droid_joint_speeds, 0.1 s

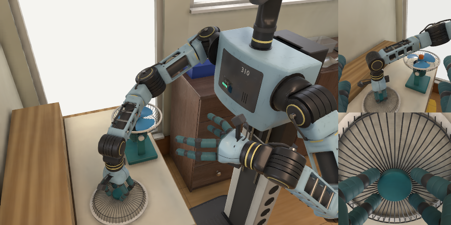R joints 63 7 -80 55 64 -79 98, 537 -37 64, 0 0 -100, 65 -76 0, 35, tips 19 -25 131, 19 27 131, -19 26 131, -19 -25 131. L joints -13 36 30 144 -70 68 -128, 361 158 425, 39 -91 -15, -92 -39 -4, 112, tips 19 66 131, 19 -66 131, -19 -66 131, -19 66 131. Torso joints 765. Base. Camera 669 606 883, -36 -72 -59, -90 44 2

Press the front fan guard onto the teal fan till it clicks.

[0.00, 0.00, 0.00, 0.00, 0.00, 0.00, 0.00, 0.75, 0.000, 0.023, 0.000, 0.000, 0.000, 0.000, 0.000, -0.014, 0.000, 0.000, 0.018, 0.001, 0.00, 0.00, 0.00, 0.00, 0.00, 0.00, 0.00, 0.00, 0.000, 0.000, 0.000, 0.000, 0.000, 0.000, 0.000, 0.000, 0.000, 0.000, 0.000, 0.000, 0.000, 0.000, 0.000, 0.00]
